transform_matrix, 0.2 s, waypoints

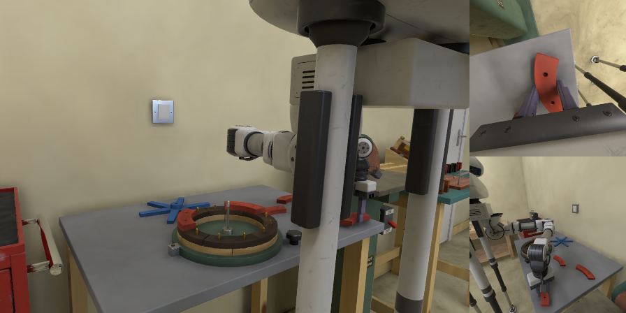R 401 -381 23, 0 0 -100, -100 1 0, 37. Base. Camera -143 488 351, 80 -58 -15, -59 -81 3
matrix: -0.010 -1.000 -0.003 0.401 -1.000 0.010 0.001 -0.381 -0.001 0.003 -1.000 0.023; gripper: 0.037
base: 0.000 0.000 0.000

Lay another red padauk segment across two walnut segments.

matrix: 0.060 -0.998 -0.003 0.408 -0.998 -0.060 0.001 -0.364 -0.001 0.003 -1.000 0.057; gripper: 0.000
